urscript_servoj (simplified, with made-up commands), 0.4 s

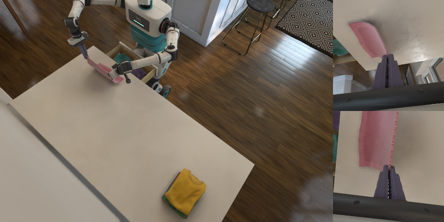R joints 109 23 -101 63 -65 86 -51, 584 -118 981, 5 21 -98, 100 1 5, 3. L joints 108 37 -107 68 -39 69 111, 582 120 981, 4 -64 -76, 100 0 5, 3. Torso joints 279. Base. Camera 1099 901 2128, -42 -23 -88, -62 78 9
right: servoj([1.9103, 0.4062, -1.7551, 1.1027, -1.1418, 1.4970, -0.8982])
right: rq_move(249)
left: servoj([1.8815, 0.6485, -1.8748, 1.1888, -0.6809, 1.2084, 1.9363])
left: rq_move(250)
set_torso([0.279])
set_base([0.000, 0.000, 0.0000])

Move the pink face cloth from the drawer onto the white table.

right: servoj([1.8562, 0.3694, -1.7624, 1.0217, -1.1683, 1.4577, -0.9525])
right: rq_move(255)
left: servoj([1.8190, 0.6041, -1.8690, 1.0984, -0.6857, 1.1915, 1.8752])
left: rq_move(255)
set_base([0.000, 0.000, -0.0001])
